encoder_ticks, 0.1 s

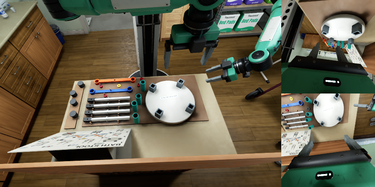R joints 98 10 -86 81 -84 97 -108, 604 46 443, 0 0 -100, 0 100 0, 110. L joints 63 64 -88 100 127 -64 -93, 477 258 197, -26 -70 -66, 94 -33 -2, 56. Torso joints 774. Base. Camera 916 -107 766, -54 0 -84, 8 100 -5
3158,2159,1075,2965,1096,3150,814,110,2767,2777,1046,3181,3489,1321,995,56,774,0,0,2048

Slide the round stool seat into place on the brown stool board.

3155,2159,1073,2968,1094,3147,815,110,2719,2679,1025,3111,3490,1282,880,56,778,0,0,2048
